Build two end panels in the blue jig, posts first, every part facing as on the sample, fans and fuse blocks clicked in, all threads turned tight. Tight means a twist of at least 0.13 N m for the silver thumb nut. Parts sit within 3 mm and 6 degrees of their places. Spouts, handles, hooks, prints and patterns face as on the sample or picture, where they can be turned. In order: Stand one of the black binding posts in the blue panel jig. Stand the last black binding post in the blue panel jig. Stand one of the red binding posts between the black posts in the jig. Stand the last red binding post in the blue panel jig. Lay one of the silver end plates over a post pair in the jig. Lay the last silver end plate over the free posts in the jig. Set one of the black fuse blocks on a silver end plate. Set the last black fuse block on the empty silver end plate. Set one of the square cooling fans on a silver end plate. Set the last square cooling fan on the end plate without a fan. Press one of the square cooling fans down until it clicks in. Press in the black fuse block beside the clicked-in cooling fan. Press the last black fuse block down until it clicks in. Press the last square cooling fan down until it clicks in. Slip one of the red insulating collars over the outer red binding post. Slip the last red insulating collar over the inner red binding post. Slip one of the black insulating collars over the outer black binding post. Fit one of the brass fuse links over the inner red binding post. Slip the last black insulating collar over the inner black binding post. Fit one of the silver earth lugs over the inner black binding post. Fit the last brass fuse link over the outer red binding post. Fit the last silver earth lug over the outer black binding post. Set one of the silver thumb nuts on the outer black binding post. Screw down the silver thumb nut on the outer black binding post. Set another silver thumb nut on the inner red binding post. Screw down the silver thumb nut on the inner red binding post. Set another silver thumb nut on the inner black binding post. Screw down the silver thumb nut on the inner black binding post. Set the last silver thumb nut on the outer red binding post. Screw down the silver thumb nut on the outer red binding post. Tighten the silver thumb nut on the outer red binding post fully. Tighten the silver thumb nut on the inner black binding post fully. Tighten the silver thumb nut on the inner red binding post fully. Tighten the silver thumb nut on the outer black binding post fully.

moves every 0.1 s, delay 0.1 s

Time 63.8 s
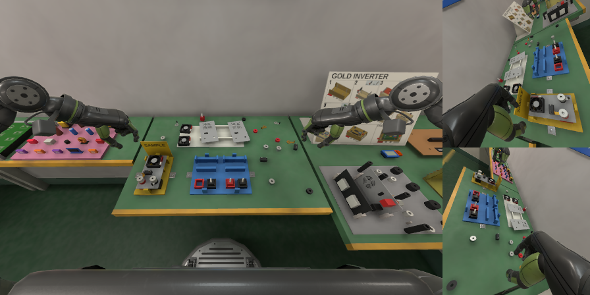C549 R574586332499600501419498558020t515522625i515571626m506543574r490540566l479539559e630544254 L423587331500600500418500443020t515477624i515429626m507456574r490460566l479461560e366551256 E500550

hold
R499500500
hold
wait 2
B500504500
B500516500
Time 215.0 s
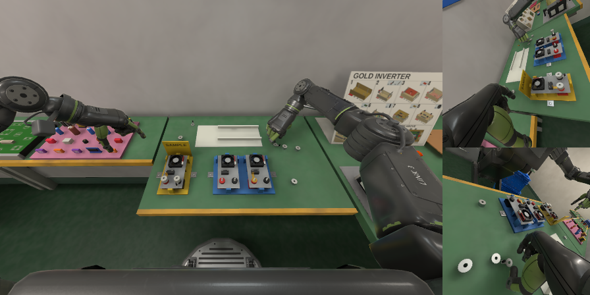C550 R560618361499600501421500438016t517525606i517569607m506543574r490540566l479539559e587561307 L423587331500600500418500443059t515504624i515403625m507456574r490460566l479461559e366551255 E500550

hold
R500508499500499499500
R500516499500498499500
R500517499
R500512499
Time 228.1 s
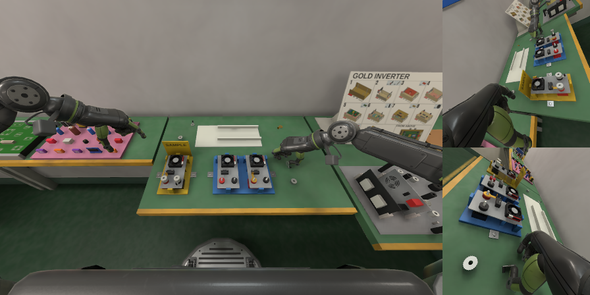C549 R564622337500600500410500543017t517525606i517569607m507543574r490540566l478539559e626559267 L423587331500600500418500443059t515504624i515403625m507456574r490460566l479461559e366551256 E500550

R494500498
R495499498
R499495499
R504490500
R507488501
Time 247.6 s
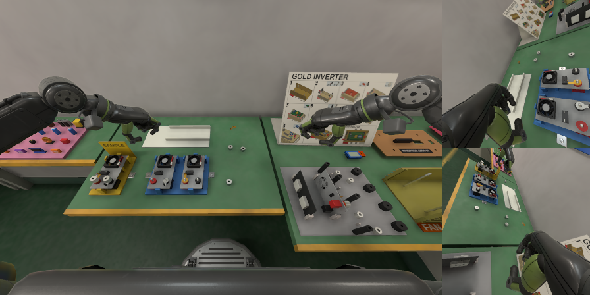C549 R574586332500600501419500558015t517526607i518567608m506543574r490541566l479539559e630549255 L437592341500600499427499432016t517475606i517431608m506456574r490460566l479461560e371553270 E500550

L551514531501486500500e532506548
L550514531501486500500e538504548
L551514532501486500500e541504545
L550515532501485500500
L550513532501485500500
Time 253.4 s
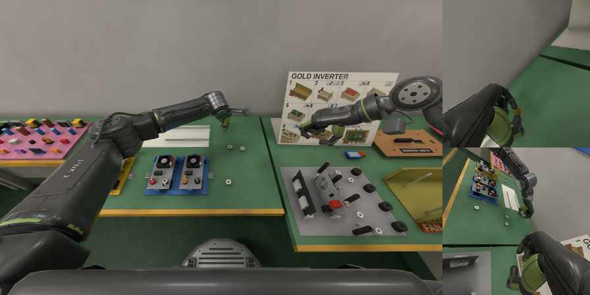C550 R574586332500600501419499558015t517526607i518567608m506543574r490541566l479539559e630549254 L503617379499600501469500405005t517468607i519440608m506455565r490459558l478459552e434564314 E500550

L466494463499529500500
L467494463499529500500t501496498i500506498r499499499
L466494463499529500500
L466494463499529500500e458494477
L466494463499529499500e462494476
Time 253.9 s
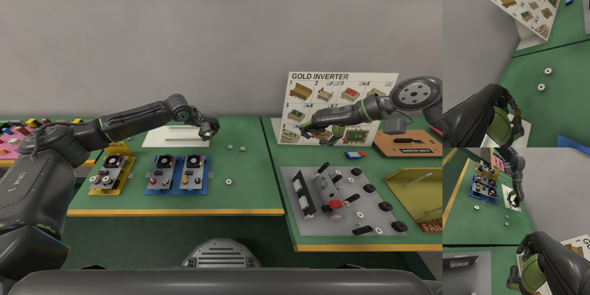C550 R574586332500600501419499558015t517526607i518567608m506543574r490541566l479539559e630549254 L484614358499600500422500437005t517468607i518441609m506455565r490458557l478459552e401563303 E500550

L466494464500529499500
L466494464500529500500
L466494464499529500500
L466495463499529500500
L466494463499529500500
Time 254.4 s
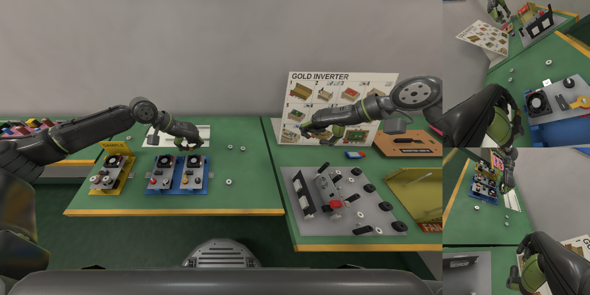C549 R574586332500600501419499558015t517526607i518567608m506543574r490541566l479539559e630549255 L468611341500600501402500479005t517468607i518441609m506455565r490458557l478459552e387562292 E500550

L466494464499528500500
L466494464499529499500
L466496464499529500500
L466497464500528500500
L470499467500526500500e489494483
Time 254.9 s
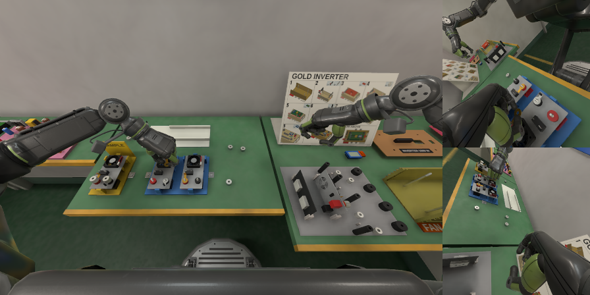C549 R574586332500600501419499558015t517526607i518567608m506543574r490541566l479539559e630549255 L450608322500600501405500531005t517468607i518441609m506455565r490458557l478459552e378562280 E500550

L474501472499522500500
L482505481499515500500
L490508490499508500500
L497505496
L499501498
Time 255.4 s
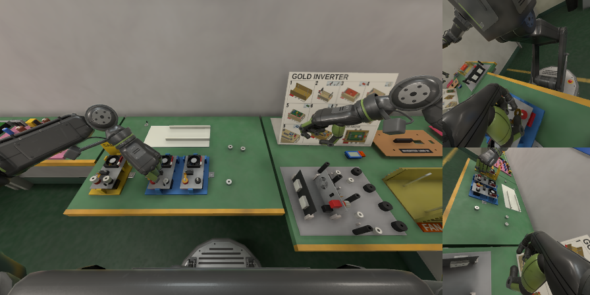C549 R574586332500600501419499558015t517526607i518567608m506543574r490541566l479539559e630549255 L440611311501600500418501557005t517468607i518441609m506455565r490458557l478459552e373561273 E500550

hold
L500499499500501500500
hold
L500499500500500500500
hold
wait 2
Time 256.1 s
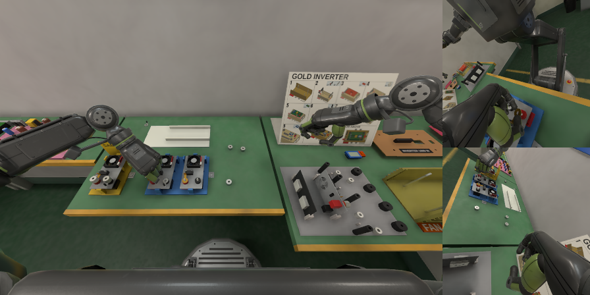C549 R574586332500600501419499558015t517526607i518567608m506543574r490541566l479539559e630549255 L440611311501600500418501557005t517468607i518441609m506455565r490458557l478459552e373561273 E500550

L500500500
hold
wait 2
L501500499500493500500
L501501499500487500500
L500501499501490500500
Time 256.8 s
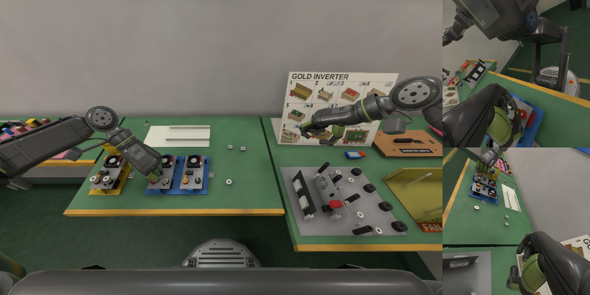C549 R574586332500600501419499558015t517526607i518567608m506543574r490541566l479539559e630549255 L440611312501600500413501549005t517468607i518441609m506455565r490458557l478459552e372561271 E500550

L500501499501496500500
L500503499
L500505499
L500507499
L500507499
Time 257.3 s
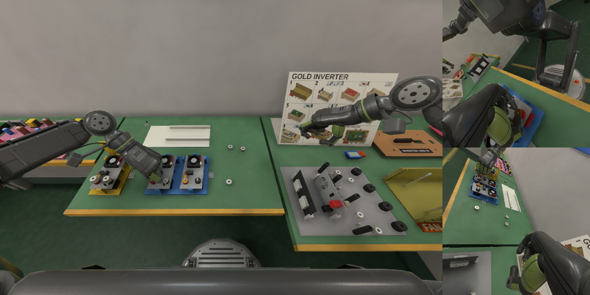C549 R574586332500600501419499558015t517526607i518567608m506543574r490541566l479539559e630549255 L440613312501600500411500546005t517468607i518441609m506455565r490458557l478459552e372561270 E500550

L500504499
hold
hold
Lt501497498i501504498
Lt500499499i500501499
Lt500501500i500499500
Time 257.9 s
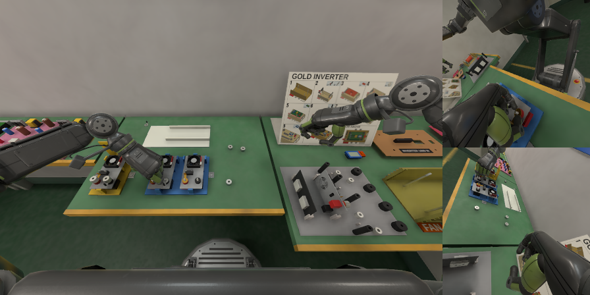C549 R574586332500600501419499558015t517526607i518567608m506543574r490541566l479539559e630549255 L441615311501600500411500546005t517468607i518441609m506455565r490458557l478459552e372562270 E500550

Lt500504501i500497500
Lt499506501i499494500
Lt500505500i499492500m500501504r500501504l500500502
Li499494499m500501507l501502505
Li500497499m500501507l500501504
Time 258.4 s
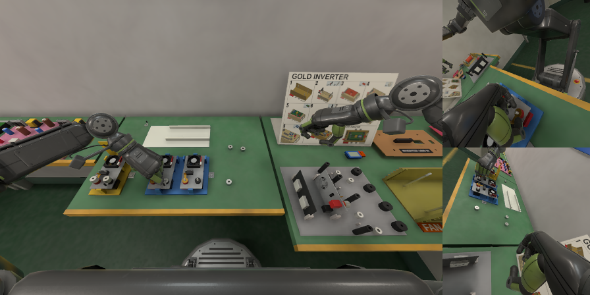C549 R574586332500600501419499558015t517526607i518567608m506543574r490541566l479539559e630549255 L441615311501600501411500546013t517473608i517435609m506455565r490458558l478459552e372562270 E500550

Lt500500499m500500505r501502504
Lm500500503l500500502
L499497500r500501503
L499489500r500500502
L500479501l501501502
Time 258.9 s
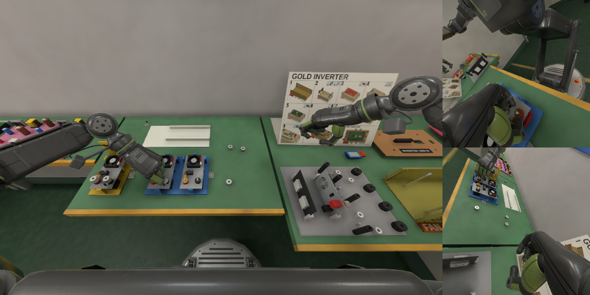C549 R574586332500600501419499558015t517526607i518567608m506543574r490541566l479539559e630549255 L440614312501600500411500546015t517474606i517432608m506456574r490461564l478460557e372561270 E500550

L500467507r500499502
L500459515
L500457520499500501500l500500501e509487520
L500460521
L500470516
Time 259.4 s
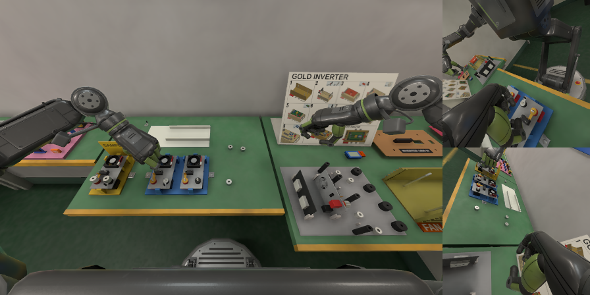C549 R574586332500600501419499558015t517526607i518567608m506543574r490541566l479539559e630549255 L440598317500600500411500546015t517474606i517432608m506456574r490460566l479461559e374557275 E500550

L500480510
L500490504
hold
hold
hold
hold
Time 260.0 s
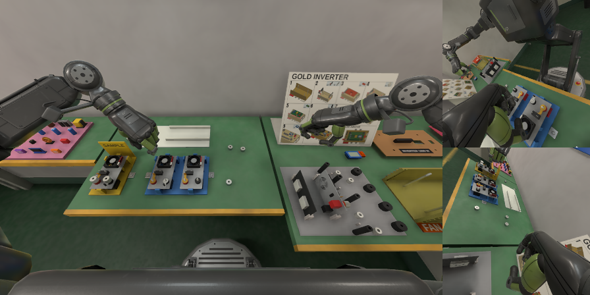C549 R574586332500600501419499558015t517526607i518567608m506543574r490541566l479539559e630549255 L441589323500600500411500546015t517474606i517432608m506456574r490460566l479461560e377555280 E500550

B500502500
B500509500
B500520500
B500531500
L494500499 B500540500
B500548501
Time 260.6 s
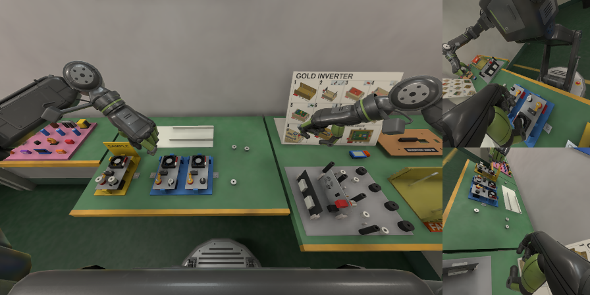C549 R573587332499600501419499558015t517526607i518567608m506543574r490541566l479539559e628549255 L440588323499600500411500546015t517474606i517432608m506456574r490460566l479461560e375555280 E500550

B500554501
B500560501
B500564500
B500565500
B499566500
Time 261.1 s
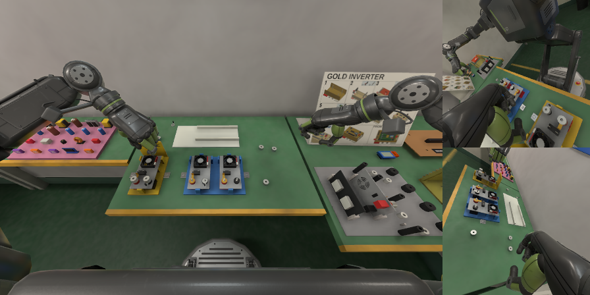C549 R574586332500600501419499558015t517526607i518567608m506543574r490541566l479539559e630549255 L440588323500600500411500546015t517474606i517432608m506456574r490460566l479461560e376555280 E500550

B499565501
B500563501
B500558501
B500551500
B500544500
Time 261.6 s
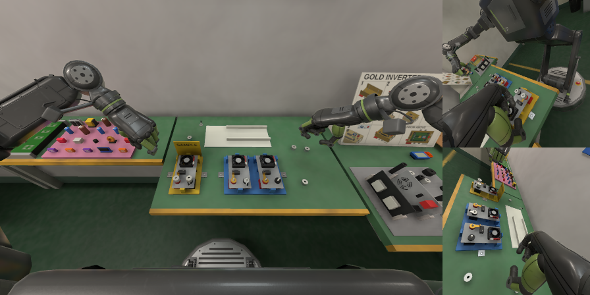C549 R575586332500600501419500558015t517526607i518567608m506543574r490541566l479539559e629549255 L441589323500600500411500546015t517474606i517432608m506456574r490460566l479461560e375555280 E500550

B500536500
B500526500
B500516500
hold
hold
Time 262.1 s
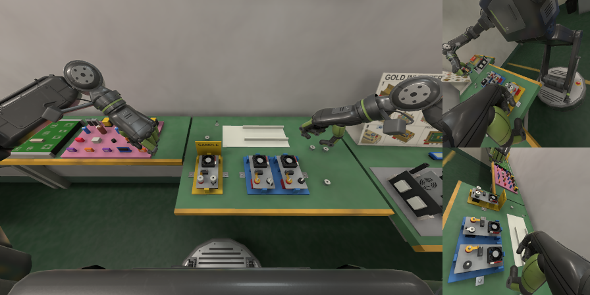C549 R575586332500600501419500558015t517526607i518567608m506543574r490541566l479539559e632549255 L441589323500600500411500546015t517474606i517432608m506456574r490460566l479461560e378555280 E500550

R501500500t500499500i500501500 L501498499500499500500 B500500500
R491502506500501500500 L497499501500494500500
R479504513500502500500 L490499503500487500500
R468508522500503500500 L485499505500480500500
R462512529501504500500 L483498507500474500500
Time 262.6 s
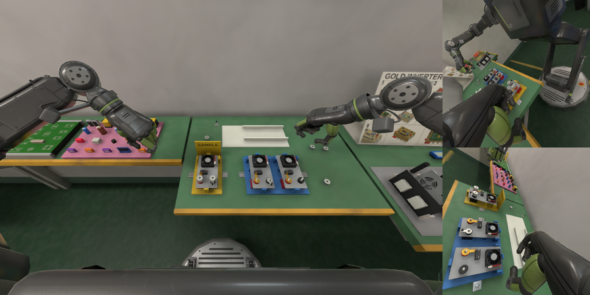C549 R571588335500600500420499559016t517525607i518568608m506544574r490541566l479539559e629549259 L439588324500600500407500538015t517474606i517432608m506456574r490460566l479461560e375554278 E500550

R458514533501504500500 L483498508501470500500
R456514534500505500500 L483498508501468500500
R455514534500505500500e472502545 L482498508500468500500
R455514534501505500500e468501543 L481497509500469500500
R456514535501505500500e465503540 L483497508501471500500
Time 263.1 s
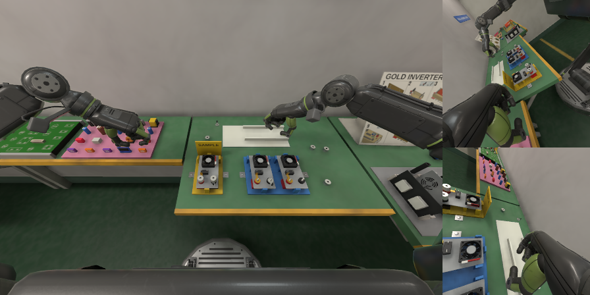C549 R549595353500600500425500566016t517525607i518568608m506544574r490541566l479539559e618551282 L430588328500600499401499484015t517474606i517432608m506456574r490460566l479461560e369553265 E500550

R457514535501505500500e462503538 L486497506501474500500
R456514535501505500500 L489498505500480500500
R457514535501505500500 L493499503500487500500
R456515535501505500500
R457515534501504500500
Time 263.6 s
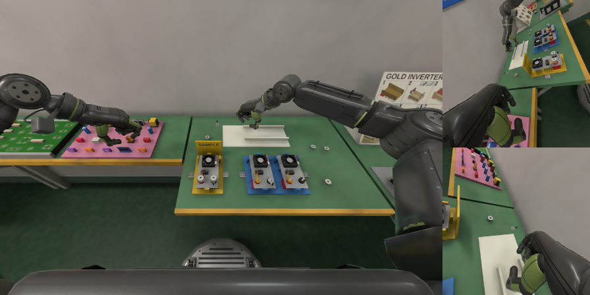C549 R525603372500600500431500572016t517525607i518568608m506544574r490541566l479539559e596553303 L423587332500600500417500445015t517474606i517432608m506456574r490460566l479461560e367551257 E500550

R457515535501504500500 L501498499500500500500
R458516534501505501500
R462516531502505501500
R468516526502504500500 L502499498
R480514517
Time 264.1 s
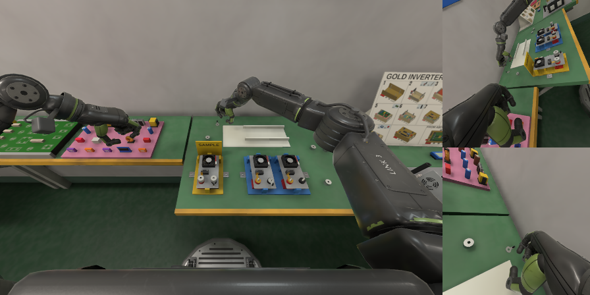C550 R502613391499600500437500577016t517525607i518568608m506544574r490541566l479539559e566559314 L423587332500600500417500444015t517474606i517432608m506456574r490460566l479461560e367551256 E500550

R491512508501501500500
R499506503
hold
hold
hold
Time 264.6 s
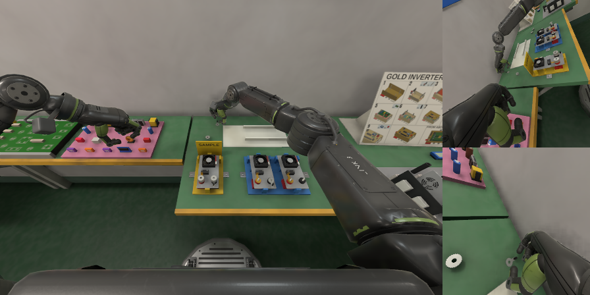C550 R496618396500600501438499579016t517525607i518568608m506544574r490541566l479539559e554562315 L423587332500600500417500444015t517474606i517432608m506456574r490460566l479461560e367551256 E500550

hold
hold
R502498499
hold
R502498499
hold
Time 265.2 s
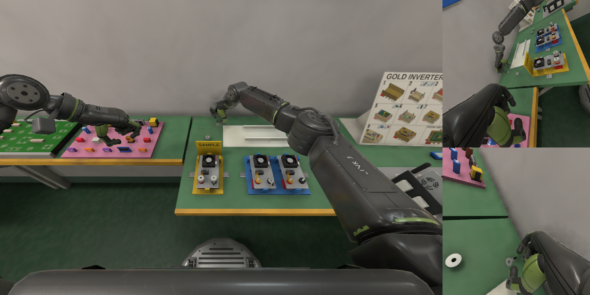C550 R497618396500600501438499579016t517525607i518568608m506544574r490541566l479539559e554562315 L423587332500600500417500444015t517474606i517432608m506456574r490460566l479461560e367551256 E500550

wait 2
R500508498500502500500
R499516498500503500500e493505499
R499517498
R500510499500501500500
R502506498 L502499498
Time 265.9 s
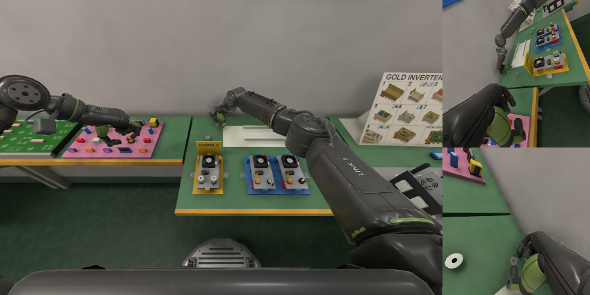C550 R496624396500600500440499580016t517525607i518568608m506544574r490541566l479539559e552565314 L423587332500600500417500444015t517474606i517432608m506456574r490460566l479461560e367551256 E500550

hold
Ri499501500 L501498499
hold
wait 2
Rt500505500i500496501
hold
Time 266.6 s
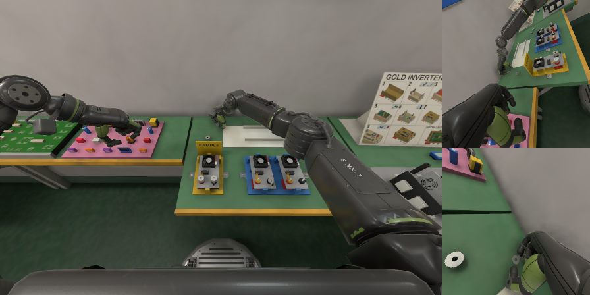C550 R496625396500600500441500581016t517525607i517569607m506544574r490541566l479539559e553565314 L423587332500600500417500444015t517474606i517432608m506456574r490460566l479461560e367551256 E500550

Ri500495500
R501500499t500503500i501495500
Ri501495500
Rt500497500i501495500
Ri501495500
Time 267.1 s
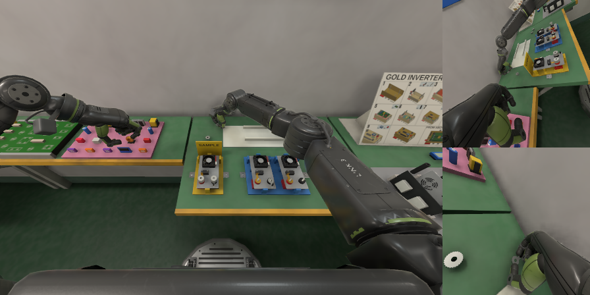C550 R496625396500600500441500581008t517530607i518563608m506543574r490541566l479539559e552565314 L423587332500600500417500444015t517474606i517432608m506456574r490460566l479461560e367551256 E500550

Ri500495500
Ri500495500
Ri500495500
Ri501495500
Ri501495500
